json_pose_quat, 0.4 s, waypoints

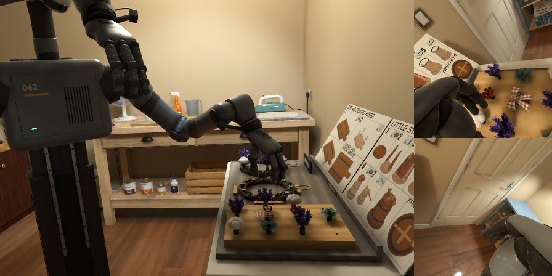R 501 65 429, 0 0 -100, 100 0 0, 96, tips 17 -13 122, 29 106 123, 6 107 125, -18 107 121. L 469 461 141, -2 1 -100, -99 -13 2, 55, tips 16 -11 124, 27 -83 125, 6 -83 124, -13 -40 67. Base. Camera 1076 -144 449, -81 54 -21, 57 82 -7
{"right": {"position": [0.501, 0.065, 0.429], "rotation": [0.000, -0.707, -0.707, 0.000], "gripper": 0.096, "thumb": [0.017, -0.013, 0.122], "index": [0.029, 0.106, 0.123], "middle": [0.006, 0.107, 0.125], "ring": [-0.018, 0.107, 0.121]}, "left": {"position": [0.469, 0.461, 0.141], "rotation": [0.003, 0.752, -0.659, -0.010], "gripper": 0.055, "thumb": [0.016, -0.011, 0.124], "index": [0.027, -0.083, 0.125], "middle": [0.006, -0.083, 0.124], "ring": [-0.013, -0.040, 0.067]}, "base": [0.000, 0.000, 0.000]}

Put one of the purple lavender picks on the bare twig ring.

{"left": {"position": [0.476, 0.457, 0.107], "rotation": [-0.002, 0.755, -0.655, -0.010], "gripper": 0.056, "thumb": [0.017, -0.011, 0.124]}}
